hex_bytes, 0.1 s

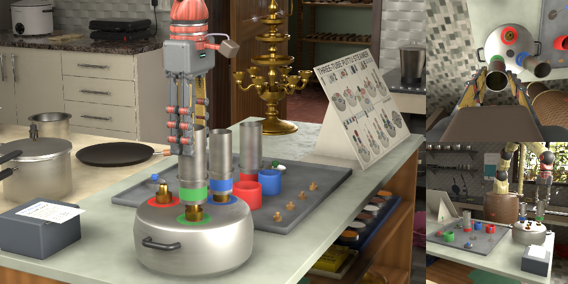R -41 323 1201, 1 100 0, 51 -1 86, 48. Base. Camera 571, 0 26 96, 100 1 0

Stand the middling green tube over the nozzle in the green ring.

804807812800800800ADD800800800
